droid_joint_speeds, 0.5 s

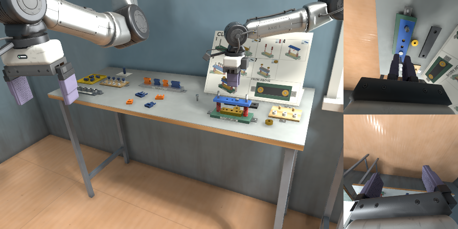R joints 29 -10 16 88 -18 -113 -17, 546 -257 1118, 0 0 -100, 0 -100 0, 94. L joints -5 40 -83 122 -1 -82 -26, 52 133 948, 1 -1 -100, -94 35 -2, 12. Torso joints 644. Base. Camera 968 80 1304, -87 -18 -47, -16 98 -8

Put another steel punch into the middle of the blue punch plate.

[0.00, 0.00, 0.00, 0.00, 0.00, 0.00, 0.00, 0.00, -0.02, -0.09, -0.01, -0.21, -0.04, 0.13, 0.02, 1.00, 0.000, 0.000, 0.000, 0.000]
